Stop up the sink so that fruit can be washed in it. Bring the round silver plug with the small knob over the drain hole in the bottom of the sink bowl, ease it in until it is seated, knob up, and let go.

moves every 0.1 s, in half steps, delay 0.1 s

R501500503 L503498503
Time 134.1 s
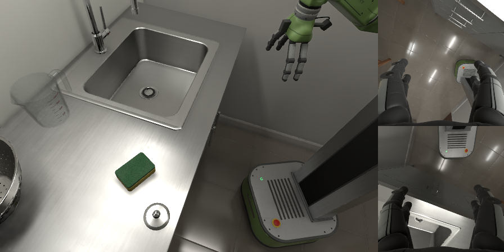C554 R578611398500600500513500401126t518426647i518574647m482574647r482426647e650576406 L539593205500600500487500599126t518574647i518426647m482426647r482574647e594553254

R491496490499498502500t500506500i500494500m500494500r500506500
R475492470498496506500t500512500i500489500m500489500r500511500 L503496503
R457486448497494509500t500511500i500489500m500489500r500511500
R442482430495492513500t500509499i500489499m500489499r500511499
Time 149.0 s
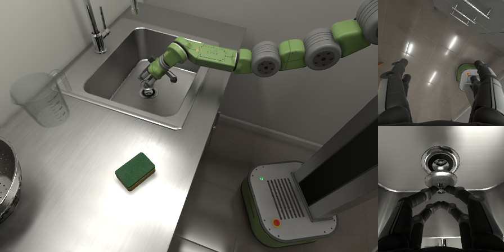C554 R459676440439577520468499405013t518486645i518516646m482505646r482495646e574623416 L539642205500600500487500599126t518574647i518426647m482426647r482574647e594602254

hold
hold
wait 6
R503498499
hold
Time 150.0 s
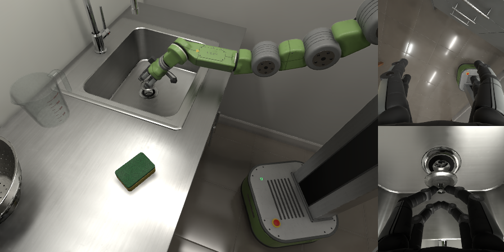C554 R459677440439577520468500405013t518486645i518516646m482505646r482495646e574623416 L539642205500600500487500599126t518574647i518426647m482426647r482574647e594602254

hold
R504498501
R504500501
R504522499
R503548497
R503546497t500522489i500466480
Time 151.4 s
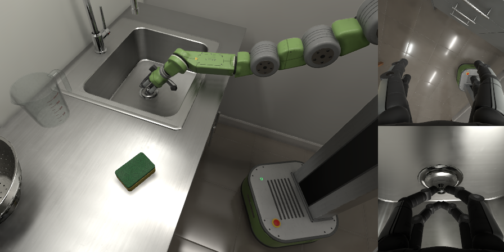C554 R459687439438576520468499405013t518486645i518516645m482505646r482495646e573623416 L539642204500600500487500599126t518574647i518426647m482426647r482574647e594602254

R513538498
R513540498
R513538498t501523488i500467482
R511528500
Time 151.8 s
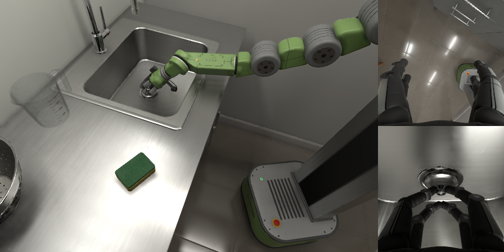C554 R459688439437575520468500405013t518486645i518515645m482505646r482495646e572623416 L539642204500600500487500599126t518574647i518426647m482426647r482574647e594602254

R508518501
R508512501
R506508500
R506506500
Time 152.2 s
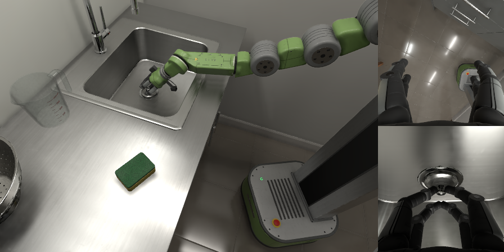C554 R459687439438576520468500405013t518486645i518515645m482505646r482495646e572623416 L539642205500600500487500599126t518574647i518426647m482426647r482574647e594602254

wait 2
R506506500t500519491i500473487m500472483r500528483
R506504500t500507497i500489496m500488495r500512495
Rt500499500i500500501m500501500r500499500
R506502500t500499500i500501500
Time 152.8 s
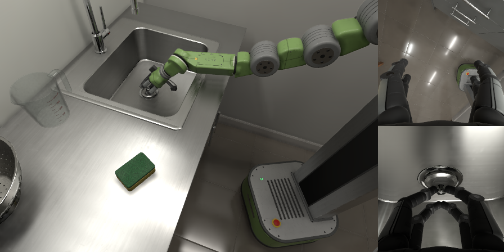C554 R459687439439576520468500405014t518486645i518516645m482505646r482495646e573623416 L539642204500600500487500599126t518574647i518426647m482426647r482574647e594602254

Rt500499500i500501500m500501500r500499500
R506500502t500499499i500502499m500501499r500499499
R506498502t500495500i500505500m500505500r500495500
R504496501t500487500i500513500m500517500r500483500
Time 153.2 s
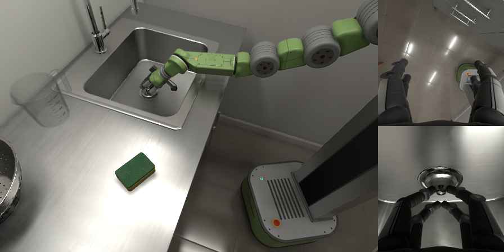C554 R459687439439577520468500405019t518483646i518518646m482507646r482492646e573623416 L539642205500600500487500599126t518574647i518426647m482426647r482574647e594602253

R504490501t500483501i500521500m500523500r500477500
R502484501t500480501i500525500m500525500r500475500
R504470501t500481500i500520500m500523500r500477500
R504456499t500489500i500510500
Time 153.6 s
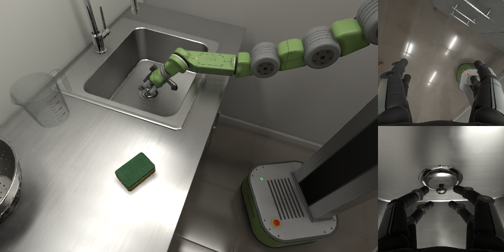C554 R460686439439577520468499405054t518466646i518536646m482527646r482472646e574624416 L539642205500600500487500599126t518574647i518426647m482426647r482574647e594602254

R509436499t500496500i500502501
R511418498t500501501i500497501m500504500
R518408496
R524402494t500501500
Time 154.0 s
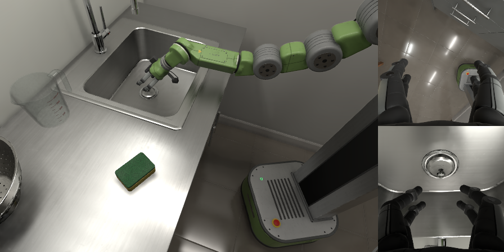C554 R461673439439576520468499405073t518456646i518545646m482542646r482458646e576625415 L539642205500600500487500599126t518574647i518426647m482426647r482574647e594602253

R526400492
R526402492
R524412494
R521426495
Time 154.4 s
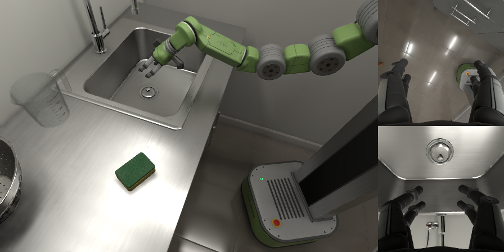C554 R466652437439576520469499405070t518457647i518543647m482543646r482457646e579625414 L539642205500600500487500599126t518574647i518426647m482426647r482574647e594602253

R516446497e497476497 Le498498499
R511466500
R506484500
hold
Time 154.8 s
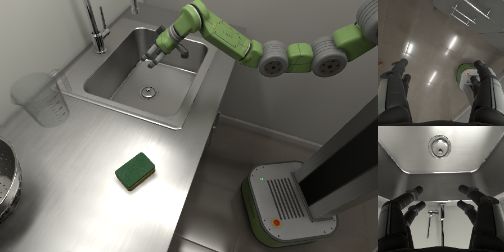C554 R469641436439576520468499405070t518457647i518543647m482543646r482457646e579621414 L539642205500600500487500599126t518574647i518426647m482426647r482574647e594602253

R501498503
hold
hold
hold
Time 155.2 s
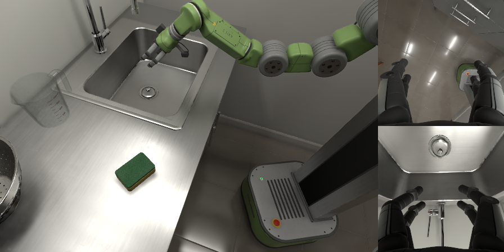C554 R469640436439577520468500405070t518457647i518543647m482543646r482457646e579621414 L539642205500600500487500599126t518574647i518426647m482426647r482574647e594602254

hold
hold
hold
hold
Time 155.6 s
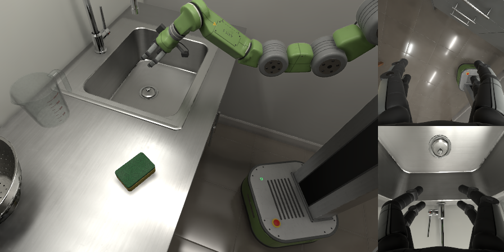C554 R469640436439577520468500405070t518457647i518543647m482543646r482457646e579621414 L539642205500600500487500599126t518574647i518426647m482426647r482574647e594602254

hold
hold
hold
hold
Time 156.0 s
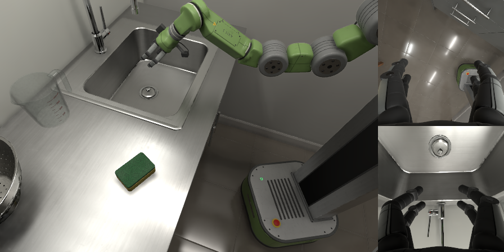C554 R469640436439577520468500405070t518457647i518543647m482543646r482457646e579621414 L539642205500600500487500599126t518574647i518426647m482426647r482574647e594602254

done
